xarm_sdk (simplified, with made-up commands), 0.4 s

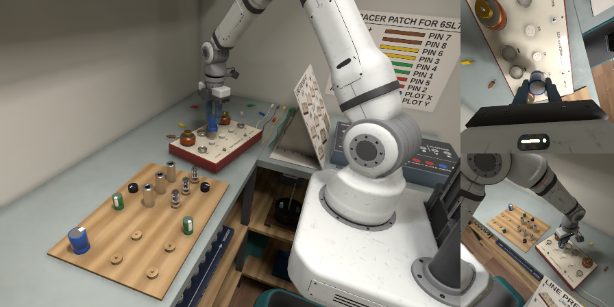R 536 -253 134, -1 1 -100, -92 38 1, 34. Base. Camera 174 556 537, 29 -80 -52, -93 -37 6
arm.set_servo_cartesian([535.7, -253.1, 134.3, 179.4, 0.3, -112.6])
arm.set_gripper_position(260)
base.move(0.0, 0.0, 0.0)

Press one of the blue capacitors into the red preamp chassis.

arm.set_servo_cartesian([561.0, -301.7, 128.3, 179.7, -0.1, -130.2])
arm.set_gripper_position(184)
